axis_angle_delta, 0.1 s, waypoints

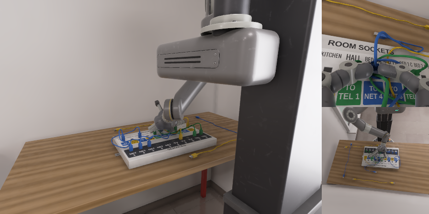R 525 -71 77, 80 -25 -54, -13 -96 26, 7, tips 0 -16 158, 30 126 156, 0 14 162, -30 126 156. Base. Camera -260 406 404, 83 -51 -23, -52 -85 -1

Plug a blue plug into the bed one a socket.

position: 0.1 0.0 -0.2; rotation: 0.11 0.20 -0.97 0.3; gripper: 0.0; thumb: 0.0 0.9 -0.5; index: 0.0 0.0 0.0; middle: 0.0 -1.6 -1.0; ring: 0.0 0.0 0.0
base: 0.0 0.0 0.0
